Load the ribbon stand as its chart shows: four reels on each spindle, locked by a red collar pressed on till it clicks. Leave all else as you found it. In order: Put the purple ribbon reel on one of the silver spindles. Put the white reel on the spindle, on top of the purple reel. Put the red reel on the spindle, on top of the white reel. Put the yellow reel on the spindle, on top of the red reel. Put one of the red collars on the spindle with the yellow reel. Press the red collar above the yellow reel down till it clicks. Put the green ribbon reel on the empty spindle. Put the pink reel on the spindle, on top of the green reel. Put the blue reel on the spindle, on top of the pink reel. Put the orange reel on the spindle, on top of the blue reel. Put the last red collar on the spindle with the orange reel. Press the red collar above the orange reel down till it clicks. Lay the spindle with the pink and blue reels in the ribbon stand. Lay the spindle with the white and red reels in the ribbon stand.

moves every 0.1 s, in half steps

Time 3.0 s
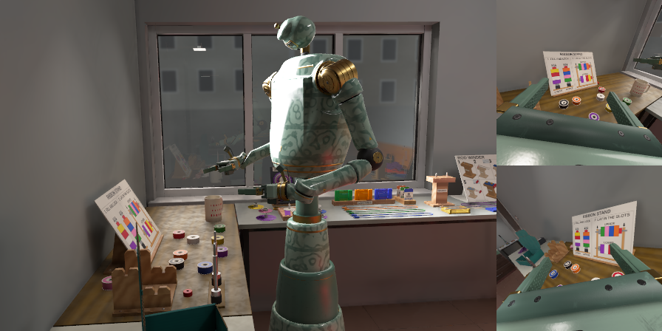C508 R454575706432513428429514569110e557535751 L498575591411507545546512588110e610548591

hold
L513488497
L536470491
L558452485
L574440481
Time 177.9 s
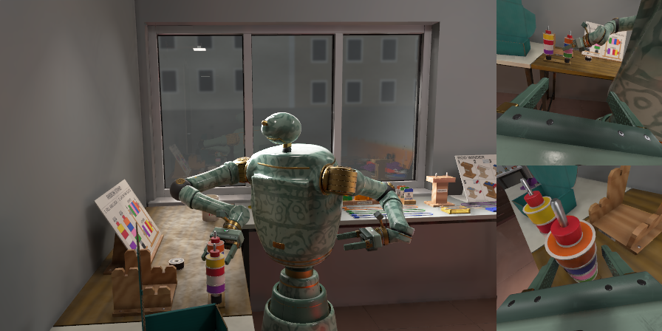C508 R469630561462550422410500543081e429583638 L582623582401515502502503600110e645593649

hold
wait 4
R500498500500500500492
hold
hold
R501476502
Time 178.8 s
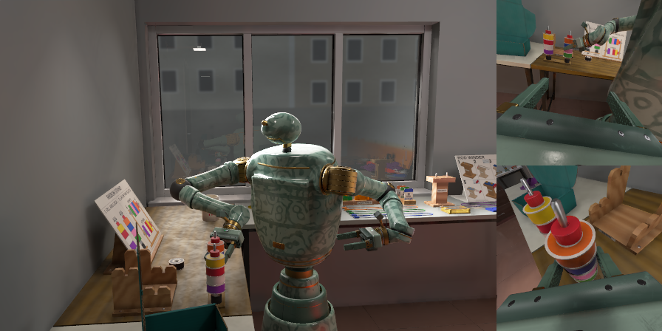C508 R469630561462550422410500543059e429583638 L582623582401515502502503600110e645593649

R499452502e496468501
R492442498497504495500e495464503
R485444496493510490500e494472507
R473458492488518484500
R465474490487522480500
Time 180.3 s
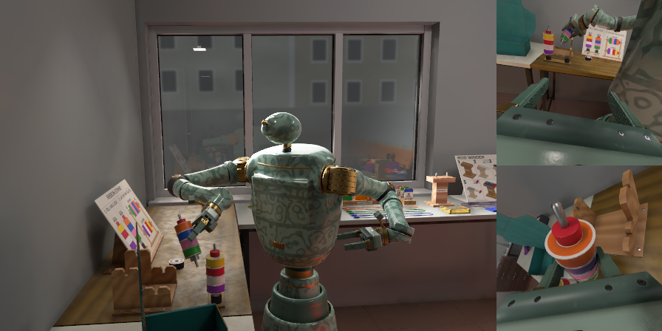C508 R445610554448550431456554572059e425581645 L582623582401515502502503600110e645593649

R463488492486524477500
R463488492486524477500
R463488490486526477500
R463490490486526477500e500498500
R463492490486524477500e500496500
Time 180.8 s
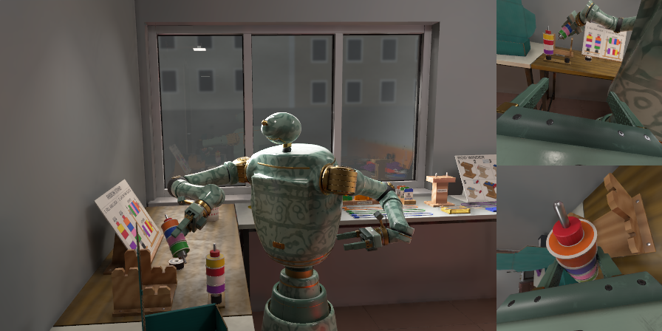C508 R436608552444553436484568571059e425582646 L582623582401515502502503600110e645592649

R463490492486524477500
R465492492486524477500
R465492492486524477500
R463492490486524477500
R463494490486524477500
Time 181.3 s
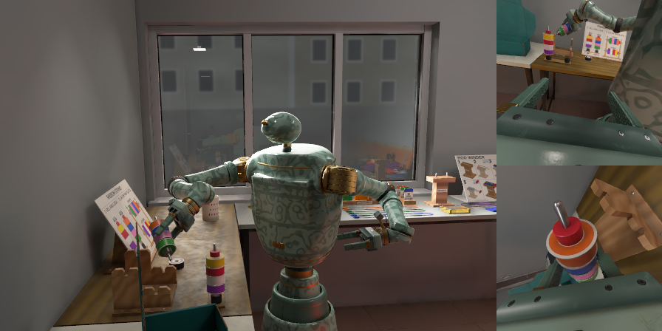C508 R425606549443558442517578560059e425582645 L582623582401515502502503600110e645593649

R465496492486526477500
R465496492484526477500
R465494490484524477500
R465496490486524477500
R465496490486524477500
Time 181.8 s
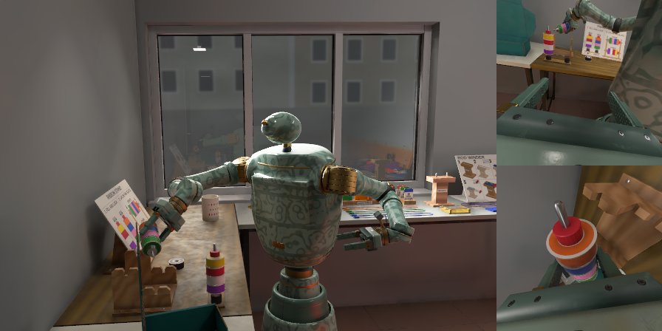C508 R415606547443563447547578542059e426583644 L582623582401515502502503600110e645593649

R465496490486524477500
R465496490486524477500
R465498490486524477500
R465506490486524477500
R467516493487522480500
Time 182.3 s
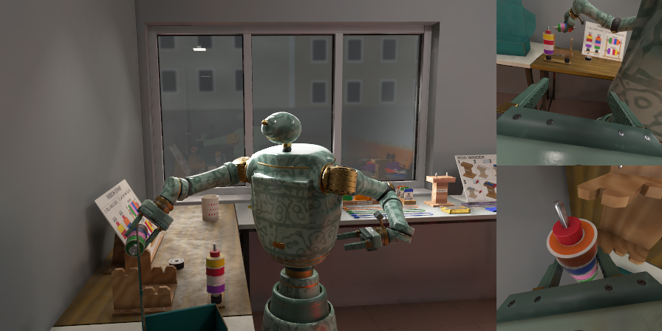C508 R405606544446569451570569519059e428583641 L582623582401515502502503600110e645593649

R479528494490516485500
R488534497494508492500
R498524499
hold
R501498502
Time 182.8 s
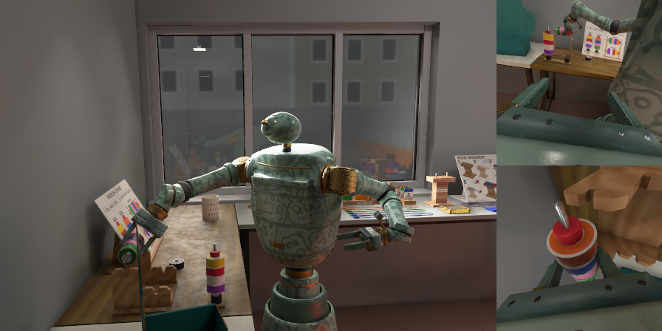C508 R402613543448570452576564511059e429586640 L582623582401515502502503600110e645593649

hold
hold
R498508501504502501500
R498518501506502500500
R500526500
R502526499
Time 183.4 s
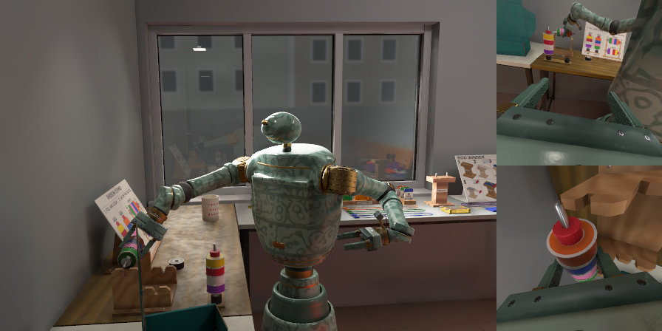C508 R402616543447572455576564512059e430587639 L582623582401515502502503600110e645593649

R501518496
R501508490
R501506490494500500500
R502508494489500501500
R502512501485500500500
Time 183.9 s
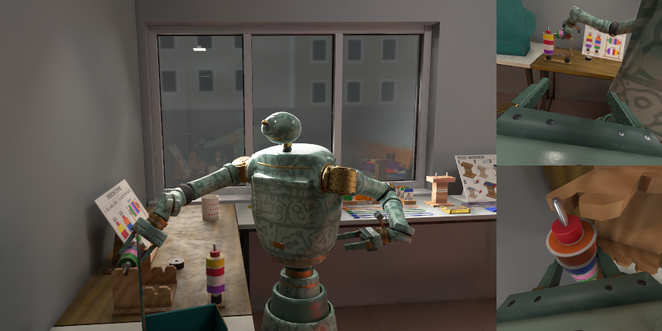C508 R402620541447570452576564510059e430589639 L582623582401515502502503600110e645593649

R502516501488500499500e491510518
R501516502492500498500
R500516506
R498514506
R499512502
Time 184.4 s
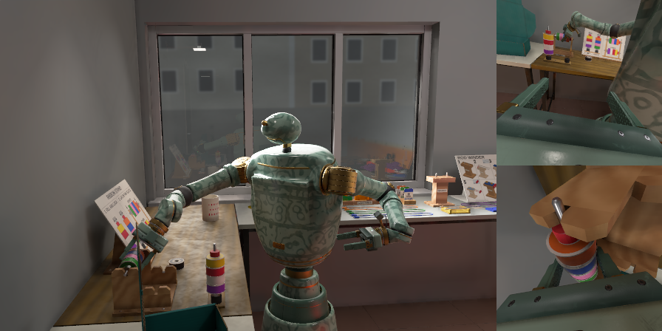C508 R402625542448567448577564506059e429592642 L582623582401515502502503600110e645593649

R500508500
hold
hold
hold
R499502502500500500513
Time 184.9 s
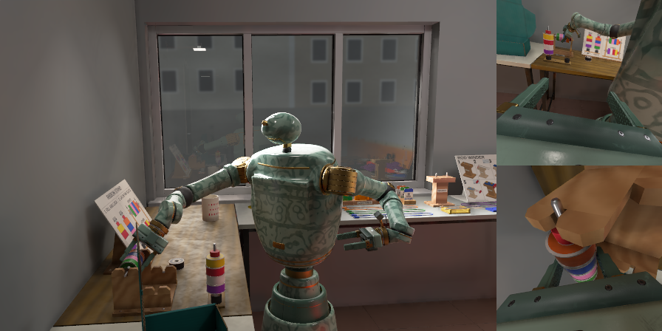C508 R402626542448567448577564506059e429593642 L582623582401515502502503600110e645593649

hold
hold
hold
R502494501500500500509
R512476510
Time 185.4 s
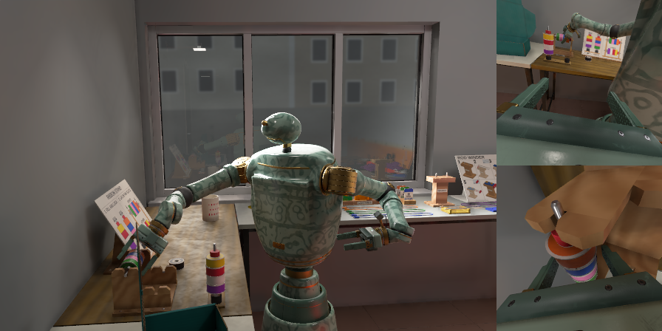C508 R402626542448567448577564506081e429593642 L582623582401515502502503600110e645593649

R523458521501498502500
R534450526504494507500
R542456526506488514500
R545470519509480519500
R542484512510476524500
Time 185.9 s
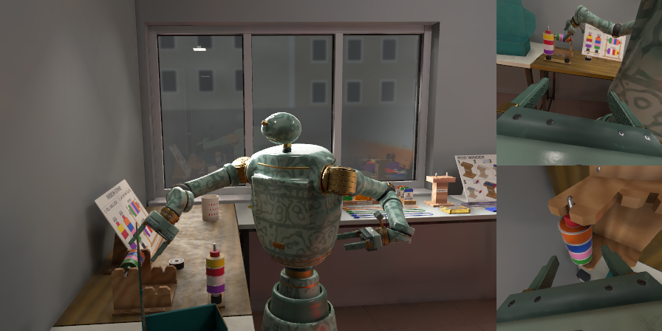C508 R411615547446564446569570515081e426590647 L582623582401515502502503600110e645593649

R542492506511474526500
R541498503511474526500
R539498503511474526500
R539500503511474526500
R539500503511474526500
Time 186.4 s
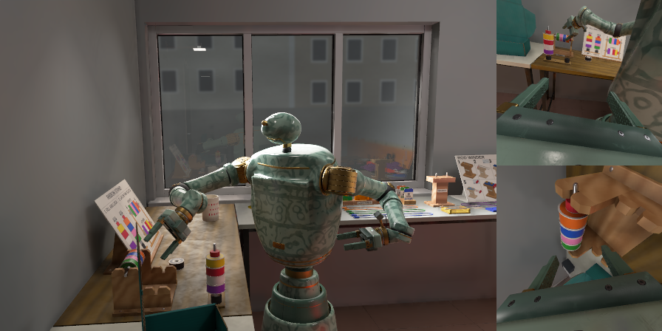C508 R422614548445557439545582536081e425590648 L582623582401515502502503600110e645593649

R539500503511474526500
R535500501512474524500
R535500501512476524500e498488501
R534500503511476526500
R532498503511474526500
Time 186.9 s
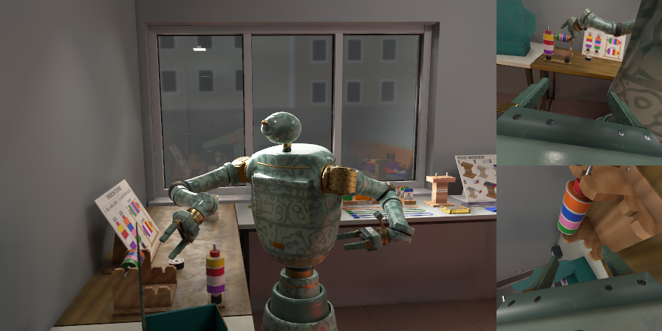C508 R430615549447552433518584551081e425588649 L582623582401515502502503600110e645592649

R531500502511474526500
R531500502509474526500
R531502502511474526500
R529500502512474524500
R527500501511474526500
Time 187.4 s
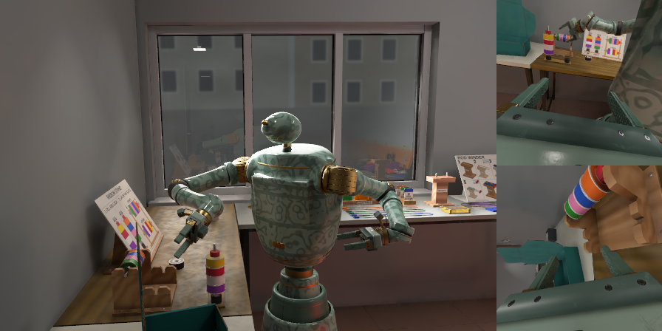C508 R439615549453547425481577560081e424586649 L582623582401515502502503600110e645593649

R527502501511474526500
R526502503509474526500
R524500503510474524500
R522502502512474524500
R522500502511474526500
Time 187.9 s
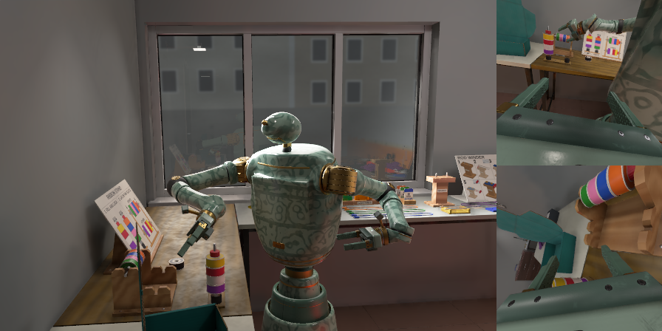C508 R446615550461544419450563559081e423583650 L582623582401515502502503600110e645593649

R522500502511474526500e497476497
R522502502511476526500e497474497
R522502502511476526500
R524502503511474526500
R524504503512474524500
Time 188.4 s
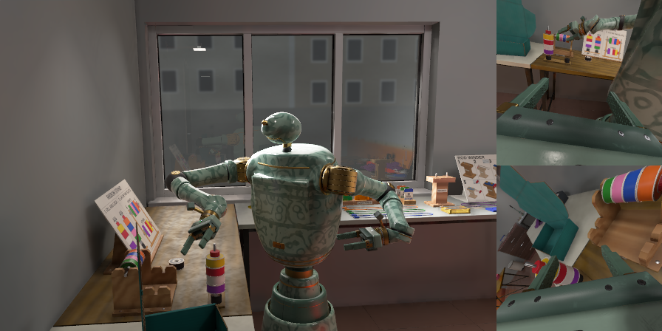C508 R452616550469544416424541550081e423577649 L582623582401515502502503600110e645593649

R524504503512474524500
R527504501511474526500
R530506498511474526500
R535508495509474526500
R540512492512474524500
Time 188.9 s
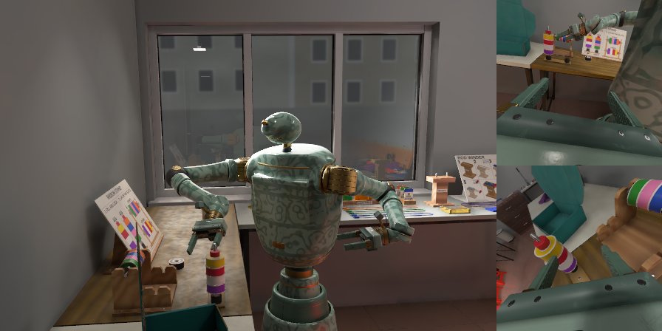C508 R460618550479547414407516532081e423572647 L582623582401515502502503600110e645593649

R552516484510476524500
R561520476509480521500
R557520474506486514500
R544516477
R525510486
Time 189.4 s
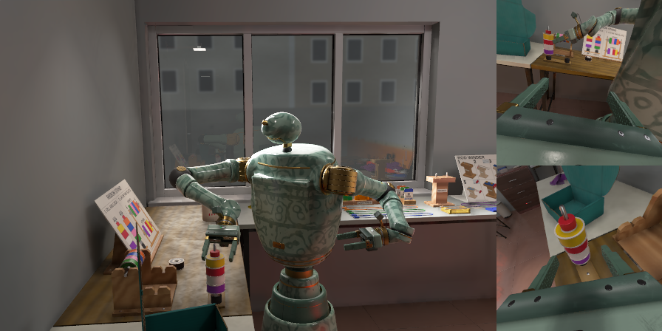C508 R472622545484550415402500518081e430571635 L582623582401515502502503600110e645593649

R507502496500500500500
hold
hold
hold
R497510481
R492520460
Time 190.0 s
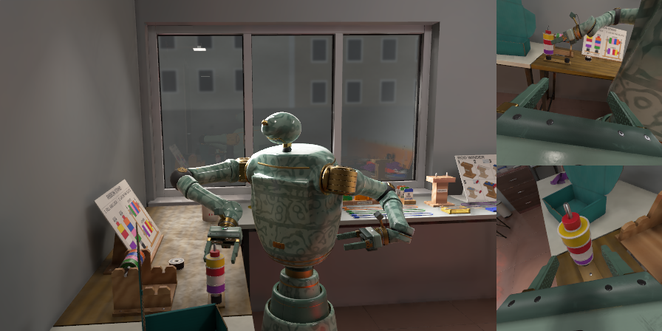C508 R474623543484550415402500518081e431572633 L582623582401515502502503600110e645593649

R491524452e517506476
R491520458
R493518465
R495516472
R497510482
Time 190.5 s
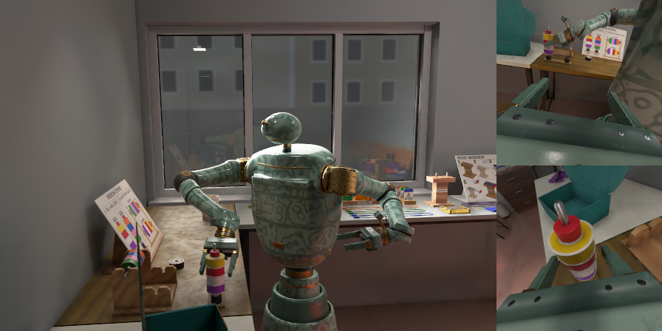C508 R472629532484550415402500518081e436574627 L582623582401515502502503600110e645593649

hold
hold
R499498502500498500472
hold
R500498500500500500500
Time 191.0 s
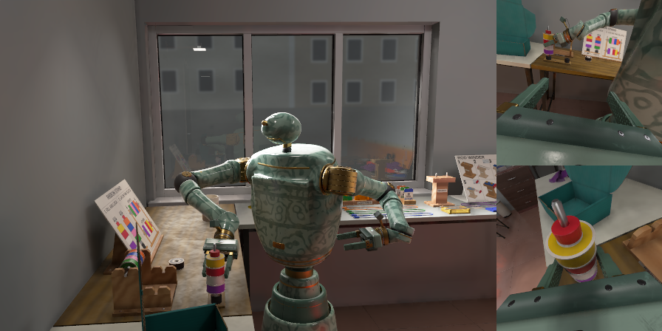C508 R472630530485550415402500517059e436575627 L582623582401515502502503600110e645593649

hold
hold
R500500500500500500492
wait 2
R501476502
R499452502499502498500
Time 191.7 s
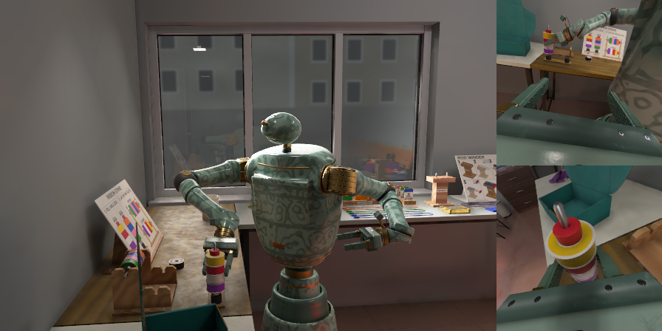C508 R472627530485550415402500518059e436574627 L582623582401515502502503600110e645593649

R496442501497506495500
R489450503495512488500
R480466505492518483500
R476482506489524478500
R474492505488526476500
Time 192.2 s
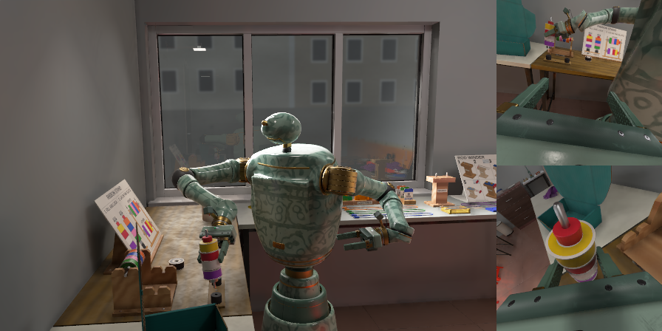C508 R467618531479548415407516532059e433571630 L582623582401515502502503600110e645593649

R474494505488526476500
R473494507488526476500
R475494508490526476500
R475494508490526476500
R473496507488526476500
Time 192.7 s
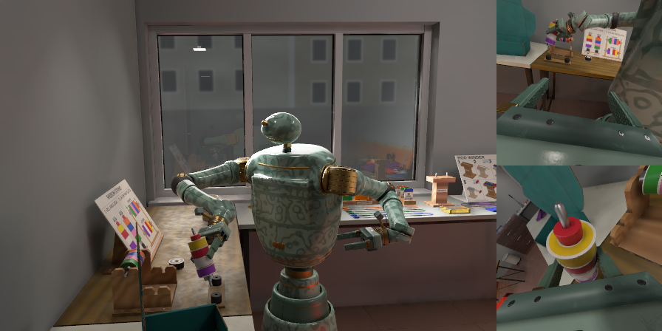C508 R460617533469545416423539550059e432578633 L582623582401515502502503600110e645593649

R473496507488526476500
R473494507488526476500
R475496508491526474500e501514504
R475498508491526474500e501512504
R475496508490528476500e501516504
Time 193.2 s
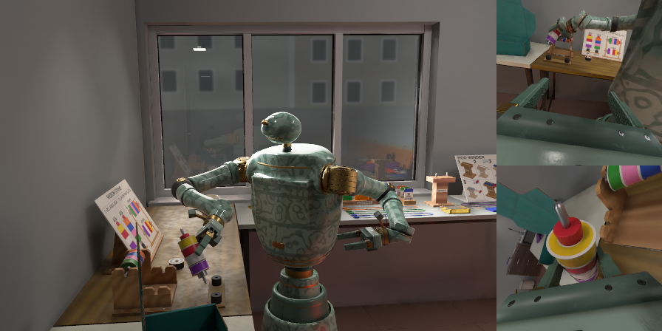C508 R453616535460546421448560561059e431583635 L582623582401515502502503600110e645592649

R473498509490528476500e501518504
R473498507488526476500
R475498508488526476500
R476500510490526476500
R475500508490526476500
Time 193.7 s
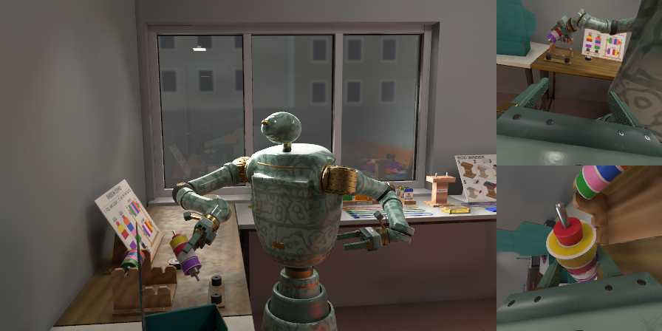C508 R446616537451548427479574563059e432587636 L582623582401515502502503600110e645593649

R475500508490526476500
R475500508488526476500
R476500510488526476500
R474502509490526476500
R475502508490526476500
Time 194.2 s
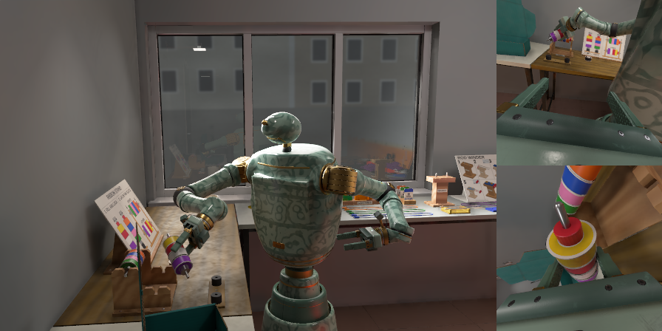C508 R440617539447553434508581558059e432592637 L582623582401515502502503600110e645593649

R477502508490526476500
R477502508490526476500
R477504508488526476500e499504502
R477504508488526476500
R474502509490526476500
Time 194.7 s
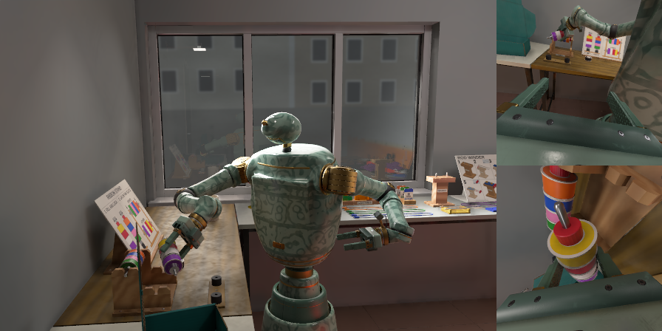C508 R433619541444560442542580542059e433594637 L582623582401515502502503600110e645593649

R476502510490526476500
R477504508490526476500
R477506508490526476500
R477506508488526476500
R479514509488526476500
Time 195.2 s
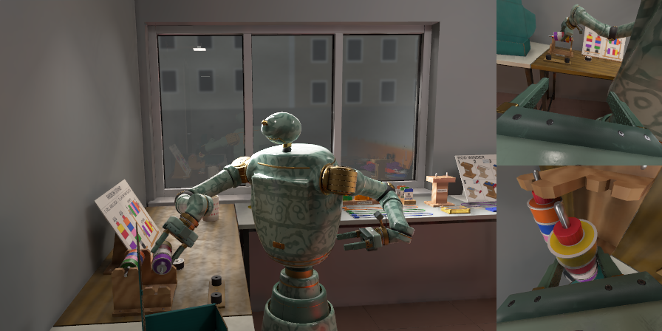C508 R426620543445567449567571521059e433596638 L582623582401515502502503600110e645593649

R481524507490524476500
R486534506494516484500
R493536504496510493500
R498526501
hold
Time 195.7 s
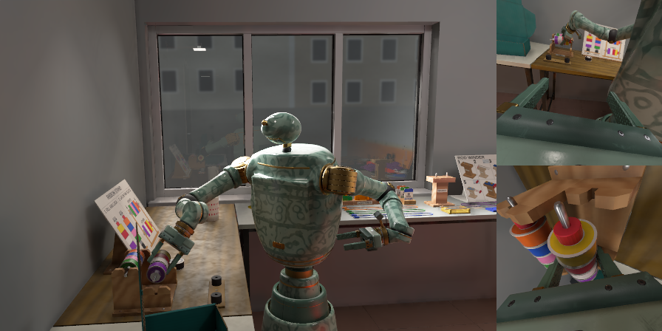C508 R423628544447570453576565510059e435600639 L582623582401515502502503600110e645593649

hold
hold
hold
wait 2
R499496502
hold
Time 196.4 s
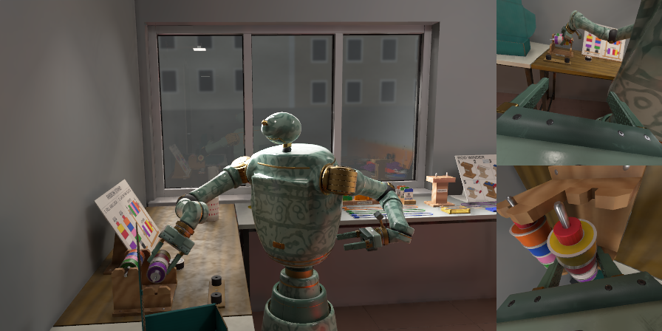C508 R423628544447570452576565510059e435600639 L582623582401515502502503600110e645593649

hold
hold
R500512500502500499500
R499526502
R501532502502500499500
R502526501
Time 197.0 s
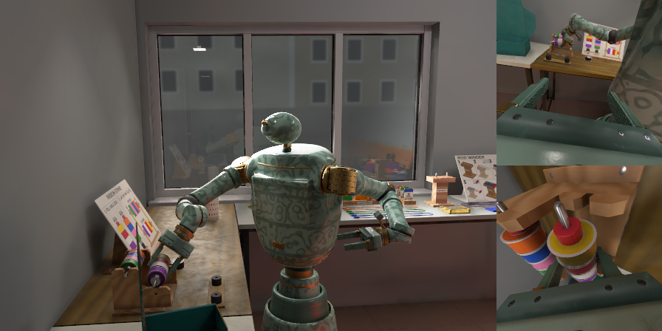C508 R423632544447571454576564511059e435602639 L582623582401515502502503600110e645593649

R502516494
R501510490
R501508490494500500500
R502508494490500499500
R501512496486500498500
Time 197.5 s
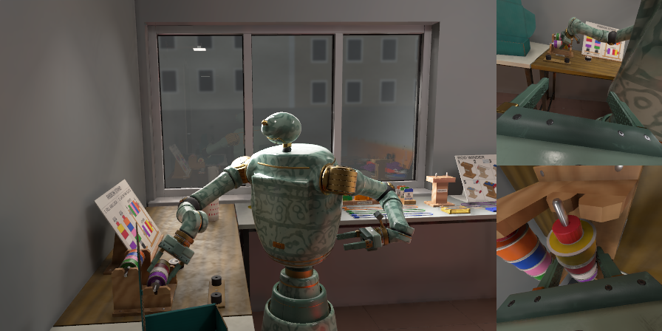C508 R423636543447570452576564510059e436603639 L582623582401515502502503600110e645593649

R501518498488500499500
R502518501492498500500
R503518503
R499516502
R499512502
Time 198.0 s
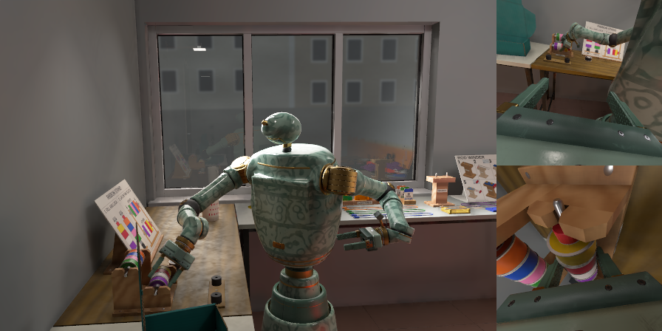C508 R423641543448567447577564506059e436607642 L582623582401515502502503600110e645593649

R499506502
hold
hold
hold
hold
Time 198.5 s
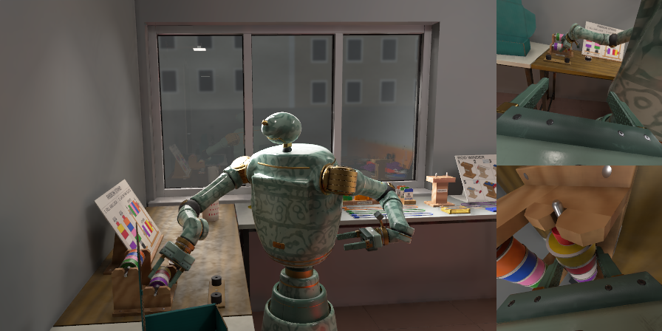C508 R424642543448567447577564506059e436607642 L582623582401515502502503600110e645593649

R498504501500502500513
hold
R500502500
hold
R507488506
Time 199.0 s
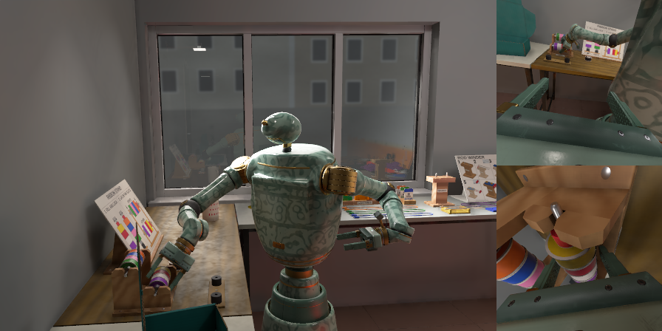C508 R423642543448567447577564505072e436607642 L582623582401515502502503600110e645593649

R514472516e487490509
R523456523
R528450527
R535446531
R544442535
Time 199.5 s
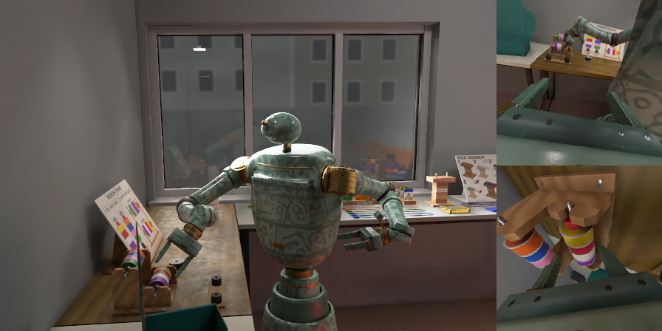C508 R431630550448567447577564505072e434605645 L582623582401515502502503600110e645593649

R556438538
R563436543
R563440543e503494488
R560444540
R551450533
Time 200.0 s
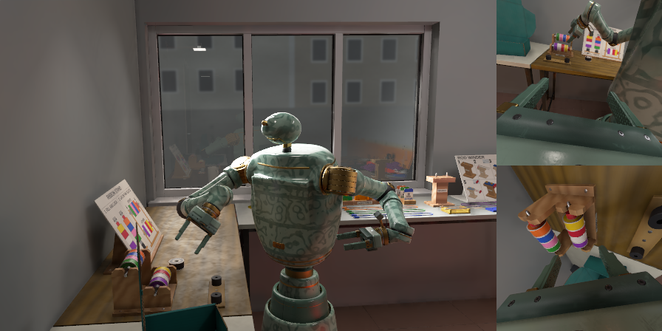C508 R446615560448567447577564505072e434605644 L582623582401515502502503600110e645593649

R539462525
R525476515
hold
hold
hold
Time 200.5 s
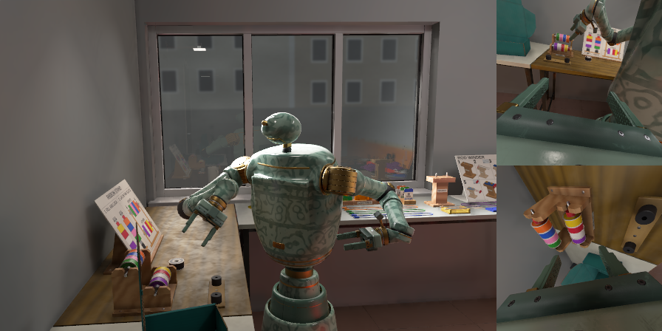C508 R450611563448567447577564505072e435604641 L582623582401515502502503600110e645593649

hold
hold
hold
hold
hold
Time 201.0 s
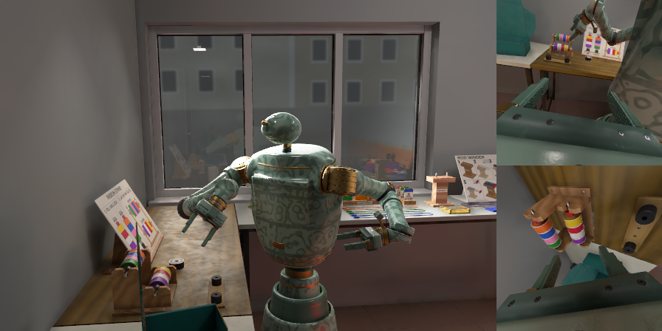C508 R450611563448567447577564505072e435604641 L582623582401515502502503600110e645593649

done
